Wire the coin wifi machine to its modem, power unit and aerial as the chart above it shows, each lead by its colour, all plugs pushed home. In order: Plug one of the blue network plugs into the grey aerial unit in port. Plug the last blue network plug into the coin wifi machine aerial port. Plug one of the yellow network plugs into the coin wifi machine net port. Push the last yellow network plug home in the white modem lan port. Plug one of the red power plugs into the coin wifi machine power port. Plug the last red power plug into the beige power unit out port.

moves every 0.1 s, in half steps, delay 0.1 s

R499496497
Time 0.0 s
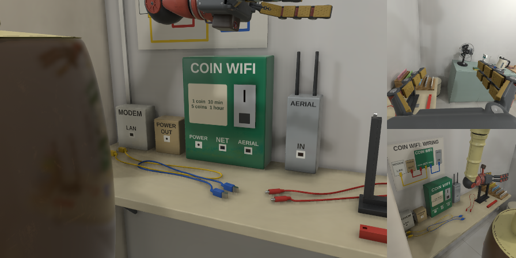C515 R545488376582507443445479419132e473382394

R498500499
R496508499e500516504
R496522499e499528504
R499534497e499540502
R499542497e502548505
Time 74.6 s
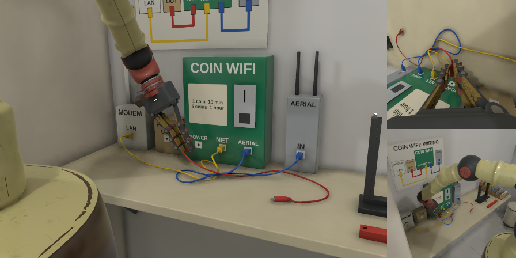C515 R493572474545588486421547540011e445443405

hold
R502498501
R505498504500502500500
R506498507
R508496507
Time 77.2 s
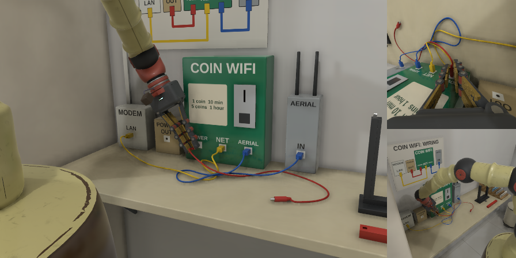C515 R496573481544588484421547540011e448448411

R509494510
hold
hold
R504496501503500499500
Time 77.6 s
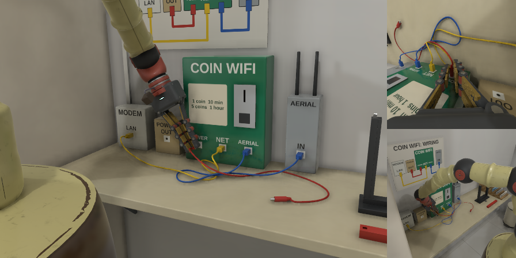C515 R496573482544588484421547540011e448448411

R500496494500500500500
R499496491
hold
hold
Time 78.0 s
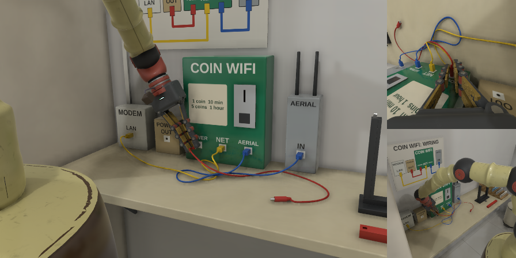C515 R496573481544588484421547539011e448447410

R500496494500502500514
R500496494500502500511
hold
hold
R500496494
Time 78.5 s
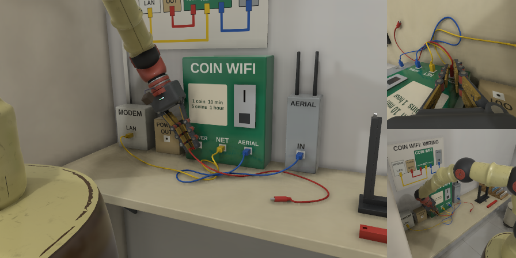C515 R496573481544588484421547540014e448447410

hold
hold
hold
R493482497
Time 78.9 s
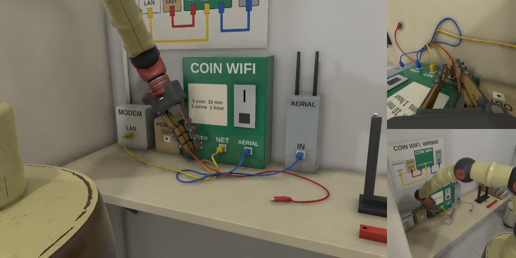C515 R496573481544588484421547540022e448447410

R481458494
R481440477495488507500e491466473
R497440449487468516500e505454450
R521450426484452524500
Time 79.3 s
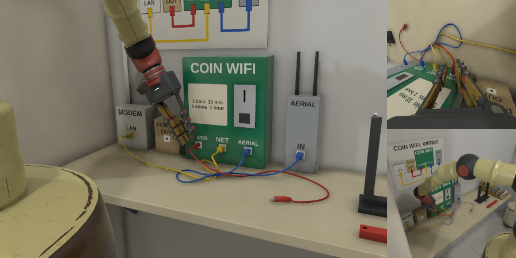C515 R493565478543589484418545534022e446442407

R539462419483446527500
R551476417483444527511
R560482421483442526500
R564486420486442525500
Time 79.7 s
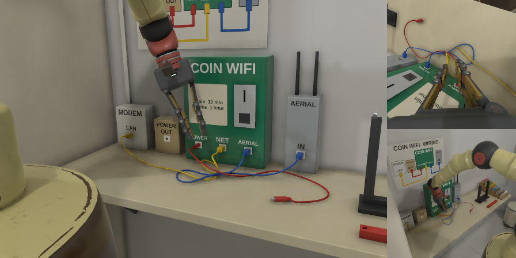C515 R501558462531595489405530494022e450430392

R567488419488442525500
R569492418490442524500
R572496421491442522500
R572502423494442521500
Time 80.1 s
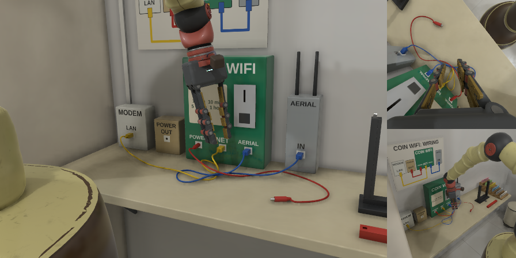C515 R515556446517598492412512454033e459423382

R573504426496440520500
R572508428498440521500
R572510432501438520500
R570516438503438519500
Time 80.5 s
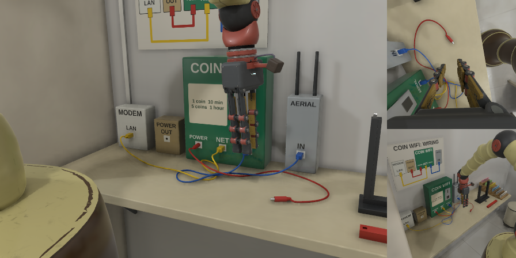C515 R532558429502600496443498418033e472423375

R568522443506440517500
R561526451506442517500
R552532462507446516500
R539532479506456511500
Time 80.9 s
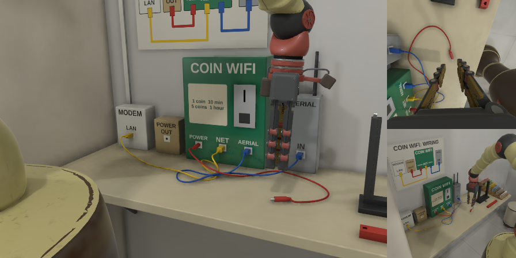C515 R544563420491600499477497403033e483427373

R525534493506470507500
R511524500503484503500
R502510501502494501500
R498498499
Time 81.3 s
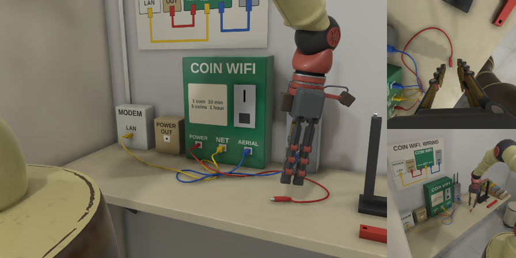C515 R549570419485599500496499400033e491434374

hold
hold
hold
hold
R497496501
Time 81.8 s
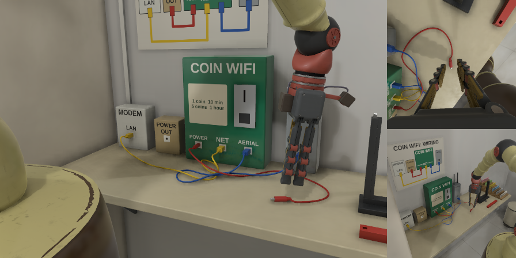C515 R549570419486599500496500400033e492434374

R496496500
R496496500
hold
hold
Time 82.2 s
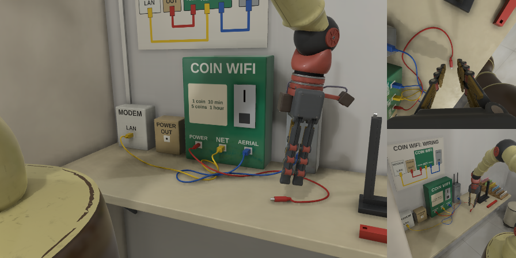C515 R549570419486599500496500400033e491434374

R496514500500498496500
R493530501499496491500
R489538500499496491500
R494534500500496494500
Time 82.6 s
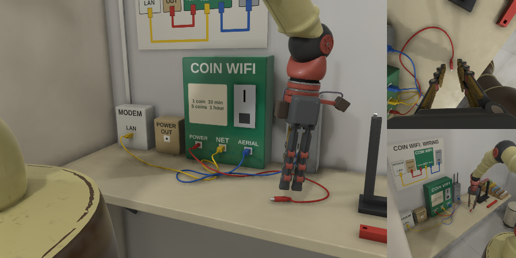C515 R548576420490599500498499400033e491435376

R496530499
R498524499
R496516499501500498500
R496510499
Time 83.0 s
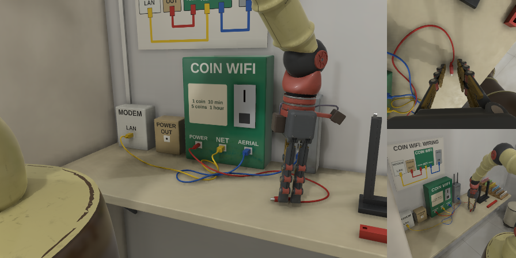C515 R548581420491600500499499400033e492438377

R496506499
R498504499
hold
hold
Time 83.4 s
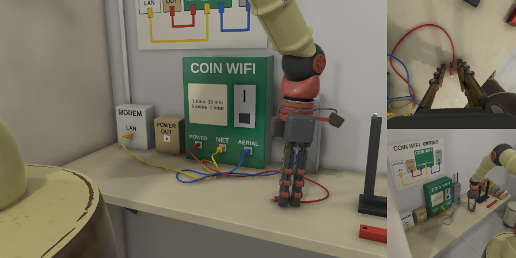C515 R548583420492600500499499400033e492439377

R498500499500500500467
hold
hold
hold
hold
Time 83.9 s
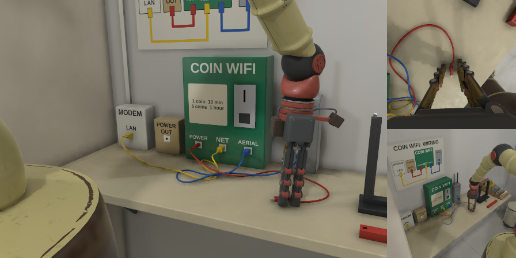C515 R548583420492600499498499400029e492439378

hold
hold
hold
hold
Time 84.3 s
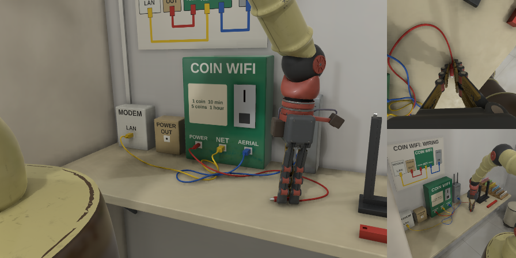C515 R548583420492600499499499400011e492439378

hold
hold
hold
R493474501500504500500e491496496
R486450507500510500500e481480494
